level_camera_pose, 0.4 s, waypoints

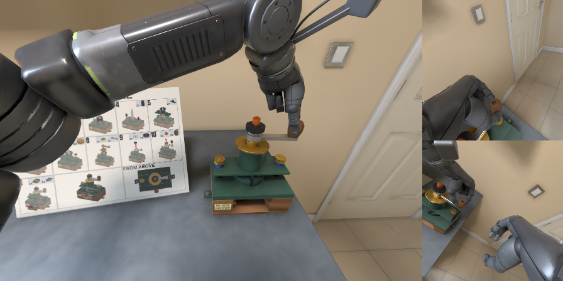R 319 60 185, 0 100 0, -1 0 100, 36, tips 15 21 124, 23 72 125, 6 72 126, -10 40 66, -21 39 60. L 183 144 303, 31 94 -15, -47 2 -88, 14, tips 15 -27 124, 15 -68 125, 7 -45 62, -10 -43 56, -22 -41 51. Base. Head 0 17. Camera 363, 0 52 85, 100 0 0
R580515296500600500499500600036t500500500i500500500m500500500r500500500l500500500 L546536326531594485453502412014t500500500i500500500m500500500r500500500l500500500 B500500500 E500500

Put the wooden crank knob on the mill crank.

R580515296500600500499500600035r500500499l501500500 L546536326531594485453502412023t500507500i500494500m500501504r500501501l501501502 E500501
